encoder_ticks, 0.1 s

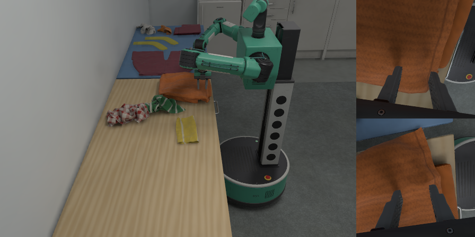R joints 77 72 -87 137 80 -86 -24, 384 -296 869, 0 1 -100, -100 1 0, 41. L joints 103 7 -111 118 -87 67 19, 376 -55 869, 1 0 -100, -100 0 -1, 41. Torso joints 576. Base. Camera 473 1817 1896, 3 -82 -57, -100 -2 -3
2924,2865,1056,3609,2962,1068,1775,41,3224,2123,789,3392,1053,2811,2263,41,576,0,0,2048

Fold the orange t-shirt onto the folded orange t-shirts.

2914,2874,1022,3603,2922,1097,1766,41,3199,2098,772,3367,1030,2800,2264,41,576,0,0,2048
